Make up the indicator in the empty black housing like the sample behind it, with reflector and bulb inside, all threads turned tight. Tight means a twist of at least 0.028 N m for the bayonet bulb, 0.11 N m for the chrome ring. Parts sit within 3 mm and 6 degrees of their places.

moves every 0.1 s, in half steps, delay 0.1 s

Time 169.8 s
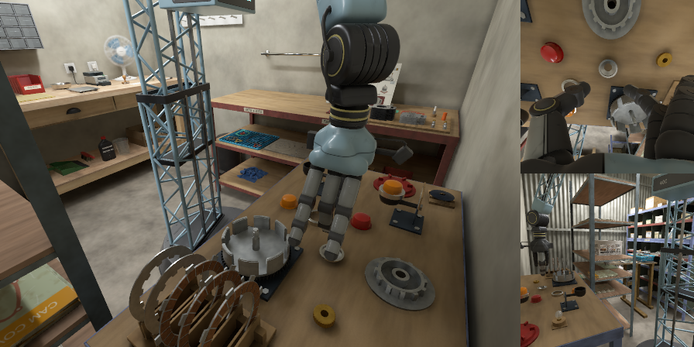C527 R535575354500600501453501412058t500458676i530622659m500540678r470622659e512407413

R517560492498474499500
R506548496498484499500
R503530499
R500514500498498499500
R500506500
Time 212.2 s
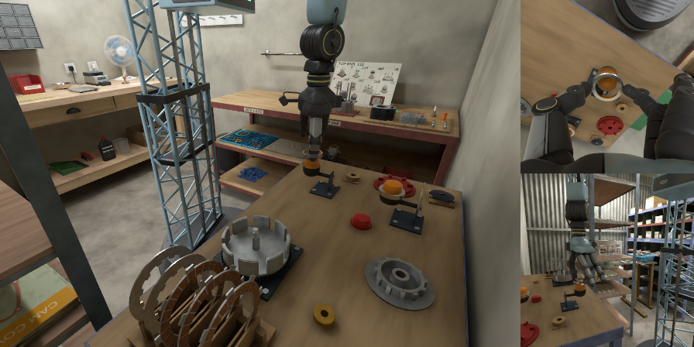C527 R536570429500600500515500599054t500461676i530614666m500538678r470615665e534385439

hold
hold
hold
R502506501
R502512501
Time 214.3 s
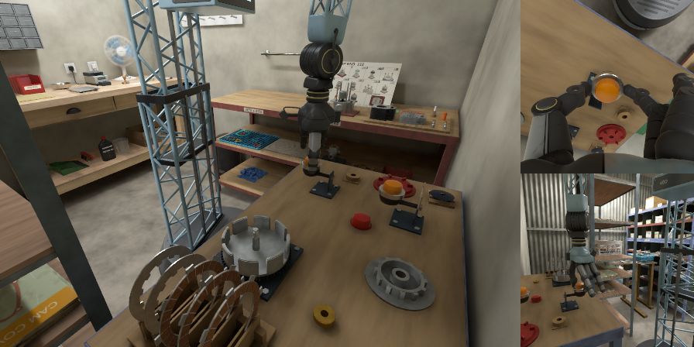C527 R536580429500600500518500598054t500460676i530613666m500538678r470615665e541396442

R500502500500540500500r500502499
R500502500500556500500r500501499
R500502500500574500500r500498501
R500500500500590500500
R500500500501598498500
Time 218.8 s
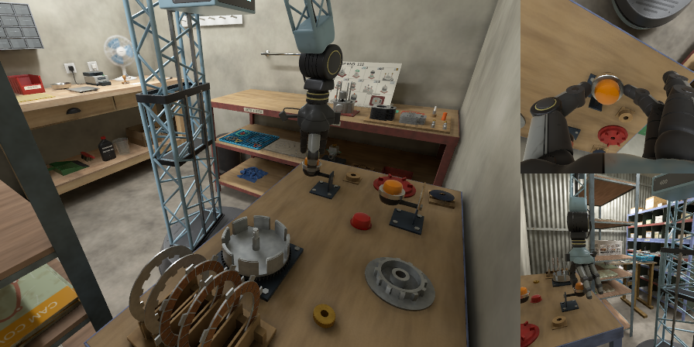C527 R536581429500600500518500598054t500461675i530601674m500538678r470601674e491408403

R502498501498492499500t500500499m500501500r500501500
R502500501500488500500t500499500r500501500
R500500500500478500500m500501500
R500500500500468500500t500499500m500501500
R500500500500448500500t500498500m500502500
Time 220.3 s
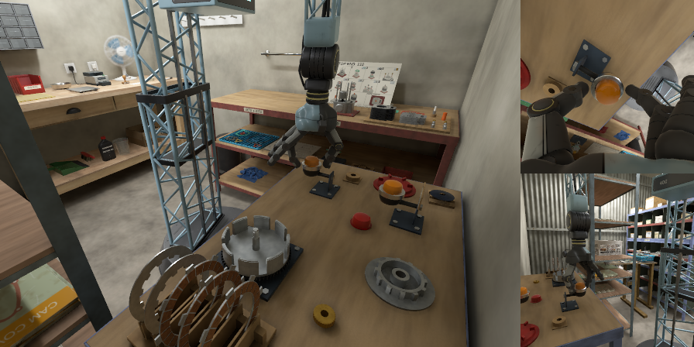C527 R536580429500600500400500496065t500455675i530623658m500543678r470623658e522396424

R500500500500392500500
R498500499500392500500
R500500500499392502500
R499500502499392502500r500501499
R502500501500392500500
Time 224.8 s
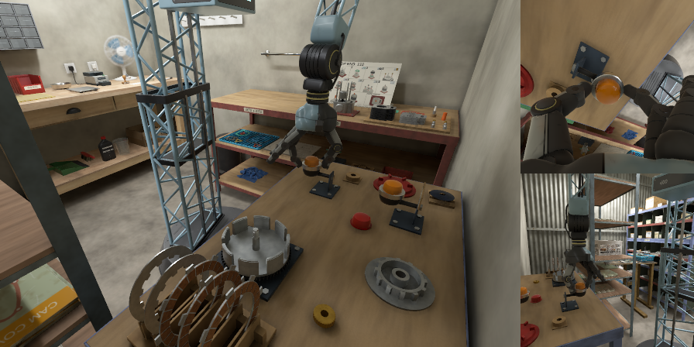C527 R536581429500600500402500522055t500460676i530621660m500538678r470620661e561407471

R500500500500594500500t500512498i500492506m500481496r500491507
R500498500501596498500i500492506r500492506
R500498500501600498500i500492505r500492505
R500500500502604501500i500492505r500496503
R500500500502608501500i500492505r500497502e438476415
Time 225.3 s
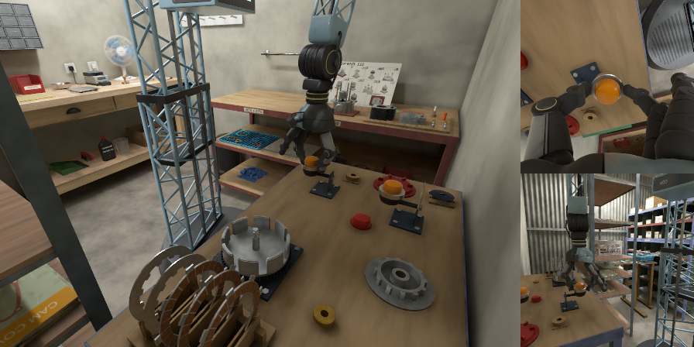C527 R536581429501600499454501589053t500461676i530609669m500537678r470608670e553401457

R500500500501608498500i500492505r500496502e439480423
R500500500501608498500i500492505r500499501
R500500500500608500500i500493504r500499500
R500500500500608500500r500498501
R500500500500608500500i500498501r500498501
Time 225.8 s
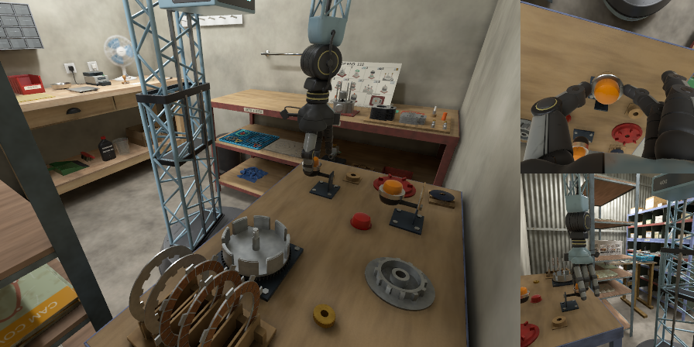C527 R536581429500600499548501588053t500461676i530598675m500537678r470605672e540396440

R502500501501608498500i500499500r500496502
R500500500501606498500
R500500500501606498500
R502500501500608500500i500498501r500497501
R500500500500608500500
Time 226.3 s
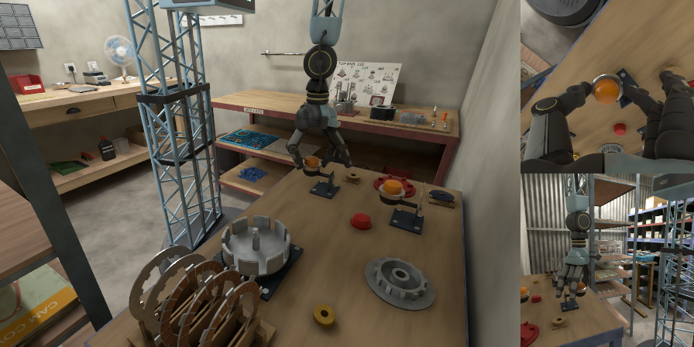C527 R536581429500600499600500509053t500461676i530596676m500537678r470601674e535396436

R500500500501606498500m500483496r500497501
R502500501501606498500i500499500r500496502
R502500501501608498500
R502500501500608500500
R502500501500608500500
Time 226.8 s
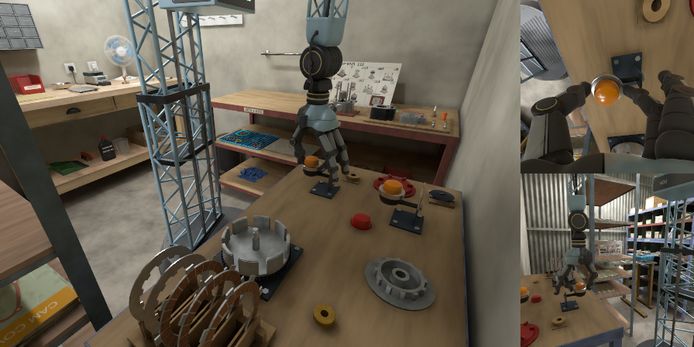C527 R536581429500600500563500422053t500461676i530594676m500537678r470596676e533396433

R502500501500606500500
R502500501498606499500
R502500501498608499500
R502500501501608498500
R502500501501606498500
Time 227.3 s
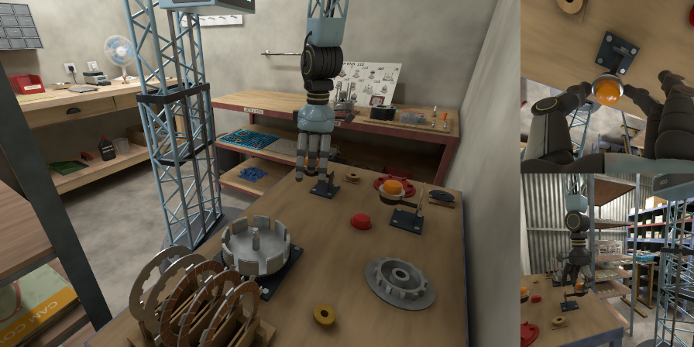C527 R536581429499600500470500405053t500461676i530594676m500537678r470595676e531396432

R501500498500606500500
R501500498500608500500
R500500500498608499500
R500500500498608499500
R500500500500606500500e469504472
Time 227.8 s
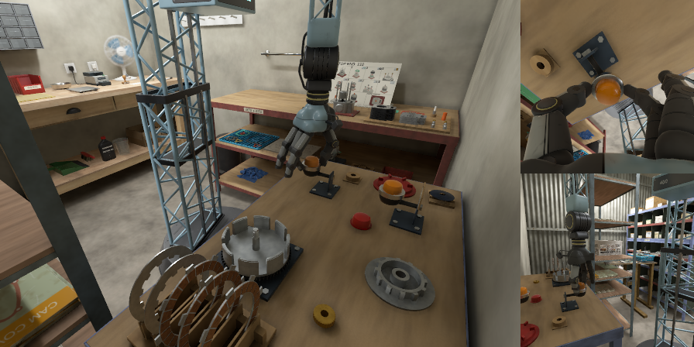C527 R536581429500600500404500471053t500461676i530594676m500538678r470595676e527396427

R500500500501606498500e457504464
R500500500501608498500e434514447
R500500500501608498500
R500500500500604500500
R500500500500602500500
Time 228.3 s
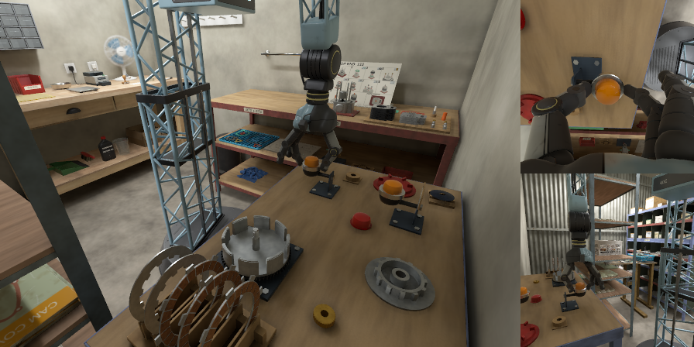C527 R536581429500600500422500563053t500461676i530594676m500538678r470595676e513399416

R500500500500600500500
R498500499501596498500
R498500499501588498500
R497500501498574499500
R499500502498556499500
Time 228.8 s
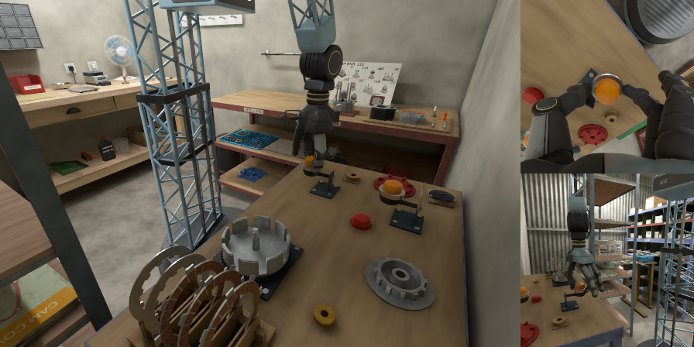C527 R536581429500600500495500600052t500461676i530594676m500537678r470595676e496406405

R502500501501538498500
R500500500501520498500
hold
hold
R497498501t500511498m500484497
Rt500505499m500493499
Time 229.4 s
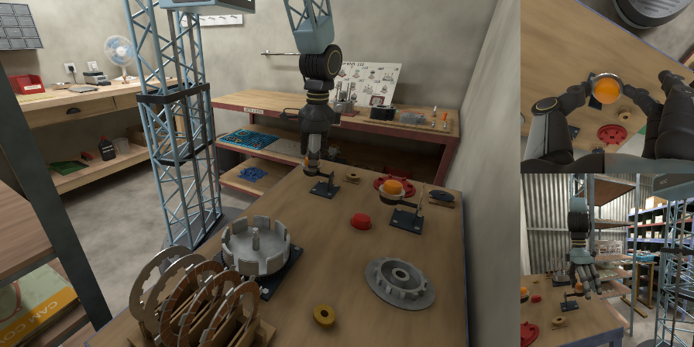C527 R537581429501600500518500598053t500461676i530594676m500537678r470595676e490409402

R497496501t500499500m500500501
R497494501m500501500
R497490501t500499500
R499484502m500500499
R500470500500494500500t500498500m500501500
R500454500499488502500t500495500i500506497m500505500r500505497
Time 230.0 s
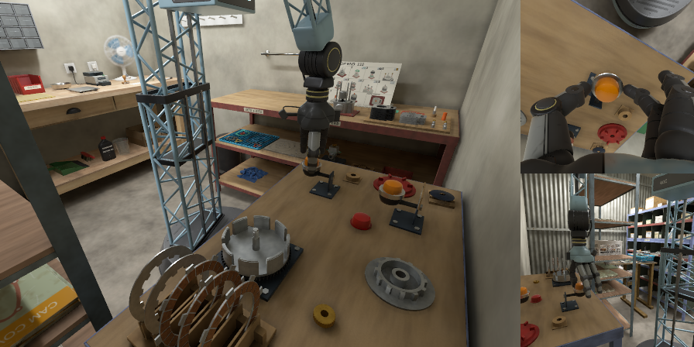C527 R536579429501600500518500598056t500459676i530594676m500539678r470595676e490407403

R500438500499480502500t500492500i500516491m500508500r500517491
R502426501500472500500i500517491r500520488
R500422500502468501500i500516490r500516490e490420522
R499424502502468501500t500498500i500514491r500512491
R500438500500468500500i500512491r500510492
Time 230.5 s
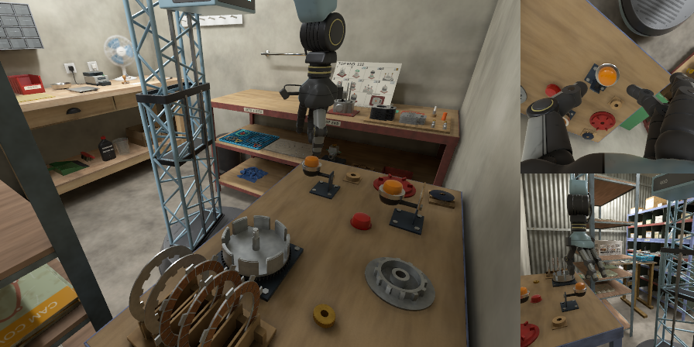C527 R536563429501600500498500600070t500452676i530611667m500546678r470613666e490390407

R500452500500468500500i500509493r500508493
R500468500500476500500
R500480500502486501500i500504497
R500492500i500502498
R500498500500498500500
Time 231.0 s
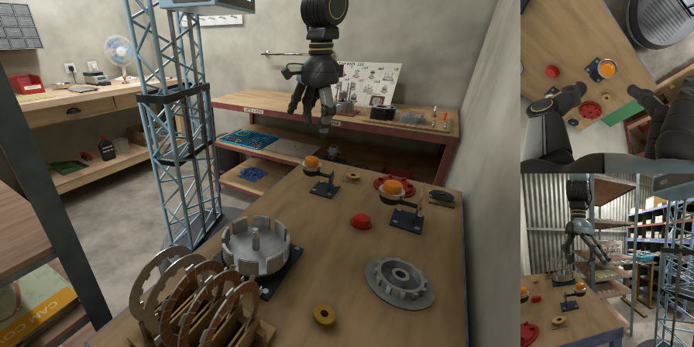C527 R536551429501600500475500597071t500452676i530624658m500546678r470624657e487378411

R500500500
Ri500502498
Ri500503497
hold
hold
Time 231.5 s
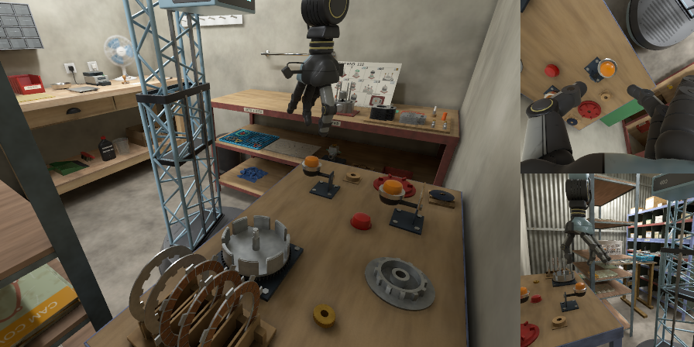C527 R536551429501600500474500597071t500452676i530622659m500546678r470624657e487378411

hold
hold
hold
hold
hold
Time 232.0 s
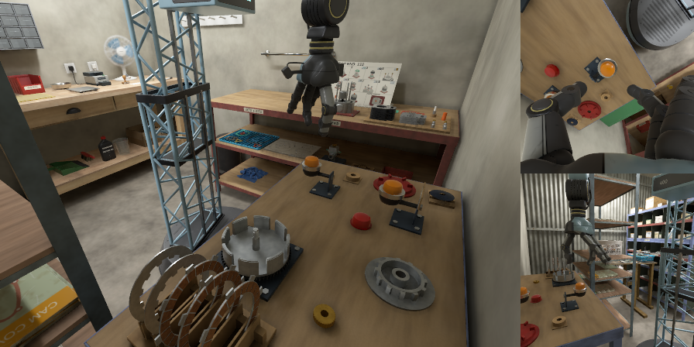C527 R536551429501600500474500597071t500452676i530622659m500546678r470624657e487378411

done
